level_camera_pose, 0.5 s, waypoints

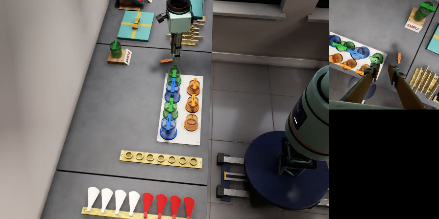R 51 1006 963, -2 100 -3, -13 2 99, 33. Base. Camera 1979, 0 84 55, 100 0 0
R513752491498600497487502599033 B500500500

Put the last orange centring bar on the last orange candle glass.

R504770511500600500478500597033
